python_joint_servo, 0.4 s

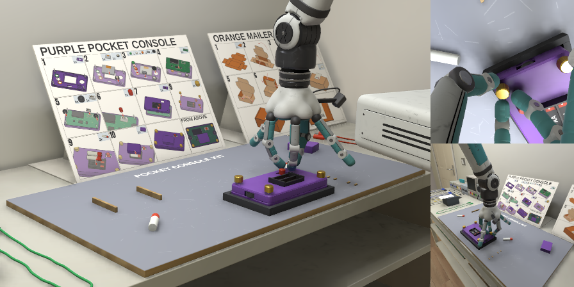R joints -17 27 126 0 28 -99, 458 123 61, 0 0 -100, -44 90 0, 22, tips 0 -19 147, 110 -35 132, 11 15 147, -11 15 147, -111 -36 131. Torso joints 709. Base. Camera -617 859 424, 86 -45 -25, -46 -89 2
arm.servo_j([-0.299, 0.468, 2.192, -0.001, 0.483, -1.722])
arm.gripper.move(0.022)
arm.move_thumb(0.000, -0.019, 0.147)
arm.move_index(0.110, -0.035, 0.132)
arm.move_middle(0.011, 0.015, 0.147)
arm.move_ring(-0.011, 0.015, 0.147)
arm.move_little(-0.111, -0.036, 0.131)
torso.move(0.709)
base.move(0.000, 0.000, 0.000)

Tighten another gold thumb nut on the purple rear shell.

arm.servo_j([-0.296, 0.465, 2.197, 0.006, 0.475, -2.567])
arm.move_index(0.114, -0.037, 0.128)
arm.move_ring(-0.011, 0.016, 0.147)
arm.move_little(-0.113, -0.037, 0.129)
